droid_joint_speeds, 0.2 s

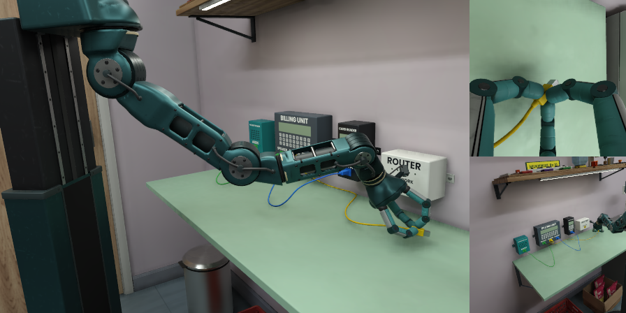R joints -8 45 57 23 -70 73, 744 93 39, 63 -22 -74, 6 -94 34, 8, tips 0 -15 136, 6 3 134, -13 8 137. Torso joints 661. Base. Camera 506 -772 420, -21 95 -22, 98 20 -6

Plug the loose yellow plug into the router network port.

[-0.05, 0.00, 0.26, -0.13, -0.28, -0.01, 1.00, 0.000, 0.000, 0.000, 0.000, 0.000, 0.000, 0.000, -0.005, -0.004, 0.000, 0.000, 0.000, 0.00]
